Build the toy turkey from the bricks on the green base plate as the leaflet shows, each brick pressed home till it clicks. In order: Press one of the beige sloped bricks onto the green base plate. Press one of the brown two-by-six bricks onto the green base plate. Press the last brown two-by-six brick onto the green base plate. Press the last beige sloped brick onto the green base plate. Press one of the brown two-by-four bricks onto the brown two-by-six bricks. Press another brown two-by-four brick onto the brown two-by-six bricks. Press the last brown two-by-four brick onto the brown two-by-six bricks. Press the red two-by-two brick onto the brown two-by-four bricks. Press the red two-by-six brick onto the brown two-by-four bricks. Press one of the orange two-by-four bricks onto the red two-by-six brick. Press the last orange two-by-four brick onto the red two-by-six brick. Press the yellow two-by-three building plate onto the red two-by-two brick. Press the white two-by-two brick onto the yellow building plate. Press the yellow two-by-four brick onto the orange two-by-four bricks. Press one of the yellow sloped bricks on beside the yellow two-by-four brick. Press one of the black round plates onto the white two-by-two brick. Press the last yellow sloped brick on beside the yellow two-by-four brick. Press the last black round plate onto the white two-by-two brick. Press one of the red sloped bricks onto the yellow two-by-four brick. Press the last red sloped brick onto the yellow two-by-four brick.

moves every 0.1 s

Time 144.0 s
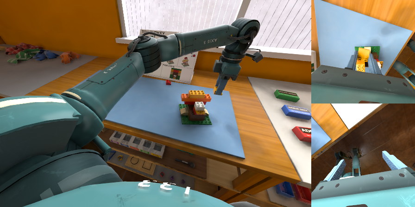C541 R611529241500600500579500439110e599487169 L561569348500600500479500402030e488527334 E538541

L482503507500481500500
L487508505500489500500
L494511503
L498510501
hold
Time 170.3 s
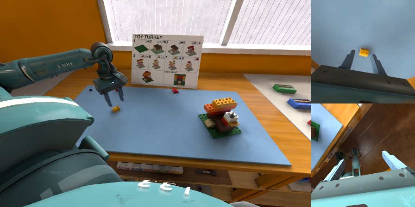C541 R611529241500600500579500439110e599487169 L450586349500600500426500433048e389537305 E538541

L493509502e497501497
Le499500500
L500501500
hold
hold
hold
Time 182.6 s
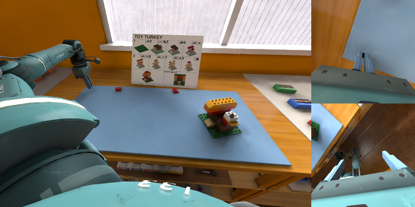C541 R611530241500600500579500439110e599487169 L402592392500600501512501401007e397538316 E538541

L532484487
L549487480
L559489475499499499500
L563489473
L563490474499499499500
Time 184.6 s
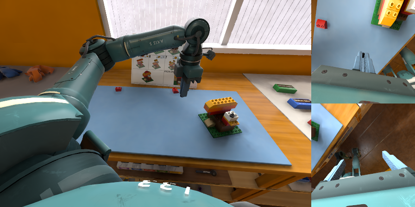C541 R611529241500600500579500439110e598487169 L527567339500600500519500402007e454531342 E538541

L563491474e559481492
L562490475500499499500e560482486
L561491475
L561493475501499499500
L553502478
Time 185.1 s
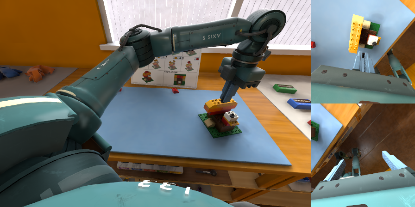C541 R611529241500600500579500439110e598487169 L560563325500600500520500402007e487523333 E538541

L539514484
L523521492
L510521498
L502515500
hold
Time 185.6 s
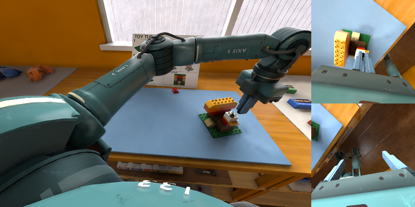C541 R611529241500600500579500439110e598487169 L572571320500600501521500402007e498527328 E538541

hold
hold
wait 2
L497503499
L494506499
L495506500499500501500
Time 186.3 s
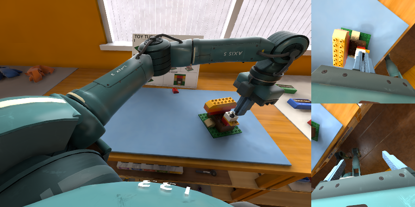C541 R611529241500600500579500439110e599487169 L571572320500600501520501402007e496527329 E538541

L498504500
L499502501
L498501501
hold
hold
L500502500
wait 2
L500505500
L500508500
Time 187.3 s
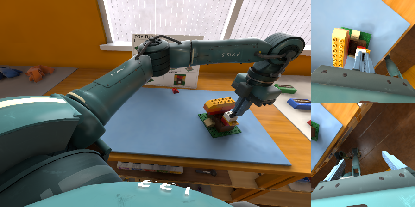C541 R611529241500600500579500439110e599487169 L570573320500600500521500402007e496528330 E538541

hold
L500508500500500500500
L500506500
L500505500
hold
hold
L500502500
L500500500
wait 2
L500501500
L501502500
L501502499
hold
L501502500
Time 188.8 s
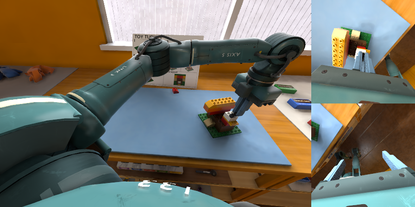C541 R611529241500600500579500439110e599487169 L570573320500600500521500402007e496528329 E538541

L501502501
L499502501
L498501500
L499501500
L501502500
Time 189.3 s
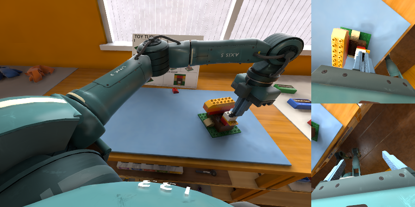C541 R611529241500600500579500439110e599487169 L570574320500600500521500402007e495528330 E538541

hold
hold
hold
L501504500
L501506500
L501505500
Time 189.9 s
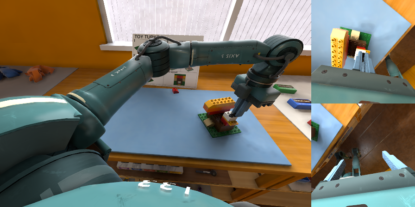C541 R611529241500600500579500439110e599487169 L570574320500600500521500402007e496529330 E538541

hold
L500503500
L500501500
hold
hold
L501501500500500500540
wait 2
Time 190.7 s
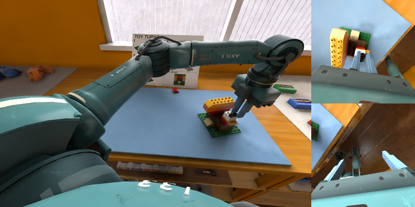C541 R611529241500600500579500439110e599487169 L570574320500600500521500402016e496528329 E538541

hold
hold
hold
hold
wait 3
L500494500
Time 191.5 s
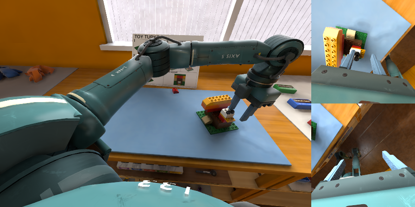C541 R611529241500600500579500439110e599487169 L570574320500600500521500402047e496528329 E538541

L500484500
L498479504
L493483510
L485491523
L476497537
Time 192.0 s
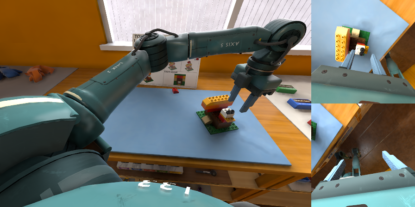C541 R611529241500600500579500439110e598487169 L567567325500600500521500402047e493525331 E538541

L469502548
L466504552
L465505552
L465504552
L466504553
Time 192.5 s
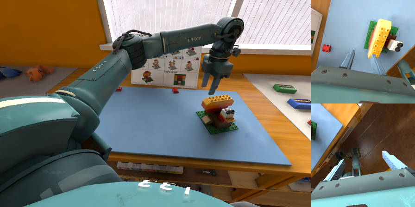C541 R611529241500600500579500439110e599487169 L549568352500600500520500402047e476527338 E538541

L466505553
L466506552
L465506553
L468511549
L472520542
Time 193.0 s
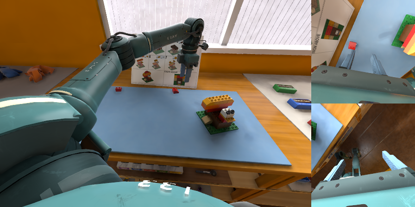C541 R611529241500600500579500439110e599487169 L532571377500600499521499402047e468529340 E538541

L480529530
L489535517
L496533507
L499524502
L500513501
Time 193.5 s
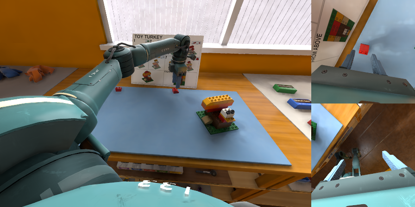C541 R611529241500600500579500439110e598487169 L525588389500600499521499402047e467536341 E538541

L500505500
hold
hold
hold
hold
L501507499
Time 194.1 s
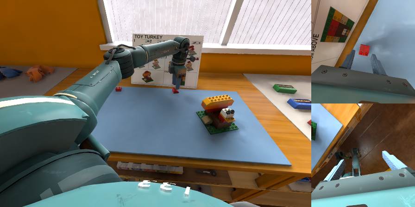C541 R611529241500600500579500439110e599487169 L525589389500600500521500402047e467537341 E538541

L502513497
L501516497
L500514499
L500511500
L500507500
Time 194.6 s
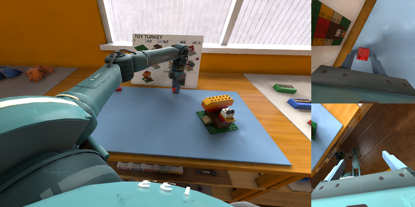C541 R611529241500600500579500439110e599487169 L525596388500600500521500402047e466540341 E538541

hold
L500501500
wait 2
L500500500500500500460
L500500500500500500460
L500500500500500500460
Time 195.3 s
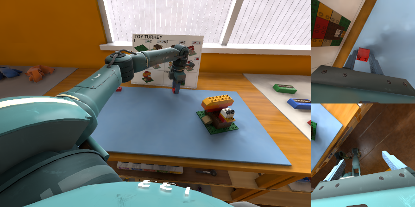C541 R611529241500600500579500439110e599487169 L525597388500600500521500402032e466541341 E538541

L500500500500500500463
hold
hold
L500498500
L500488500
L501478499
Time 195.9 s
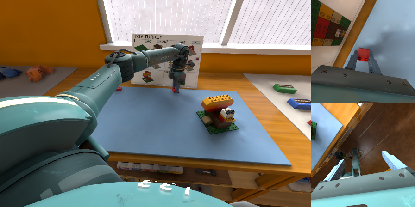C541 R611529241500600500579500439110e599487169 L525595388500600500521500402030e466540341 E538541

L506476493
L513478485
L525477471
L534475459
L539474453
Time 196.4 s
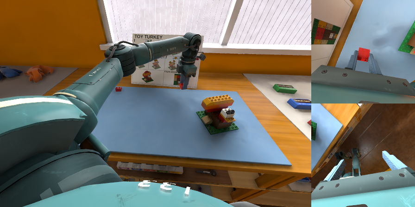C541 R611529241500600500579500439110e599487169 L535582376500600500521500402030e469534340 E538541

L540475452
L540475452
L539475452e530483489
L539476453500501500500
L537479455
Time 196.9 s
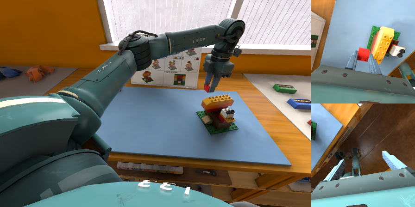C541 R611529241500600500579500439110e599487169 L556568350500600500520500402030e484526335 E538541

L531488463
L524497472
L513506484
L505511494
L501509499
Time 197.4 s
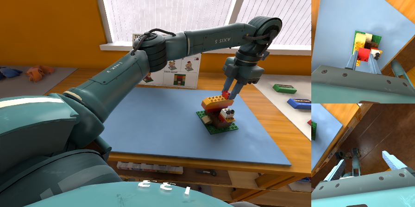C541 R611529241500600500579500439110e598487169 L567568338500600500520500402030e493525331 E538541

hold
hold
hold
hold
L498501506
L496502511500499500500
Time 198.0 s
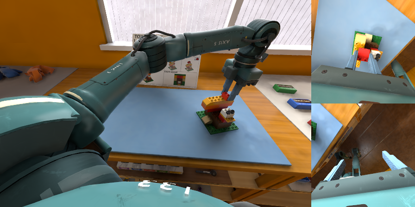C541 R611529241500600500579500439110e598487169 L567569338500600500520500402030e493526331 E538541

L496503511
L498503508500499500500
L499503504
L500503501
L501502499
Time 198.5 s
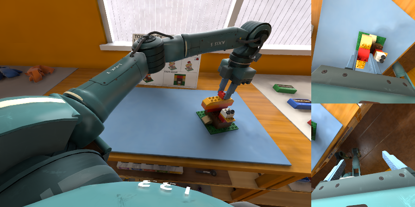C541 R611529241500600500579500439110e599487169 L566570342500600500521500402030e492527331 E538541

L503502498
L502507498
L500512499
L500513500
hold
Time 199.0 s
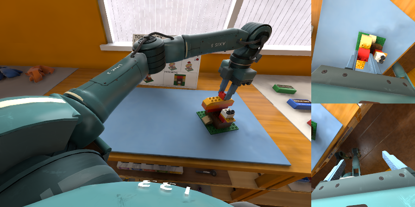C541 R611530242500600500579500439110e599488169 L566570342500600501521500402030e493527332 E538541

L500509500
L500505500
L500504500
hold
hold
L500510500
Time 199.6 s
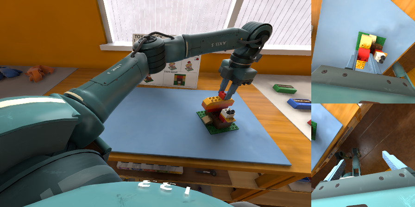C541 R611529241500600500579500439110e599487169 L566570342500600500521500402030e493527331 E538541

L500516500
L500517500
hold
L500511500
L500505500
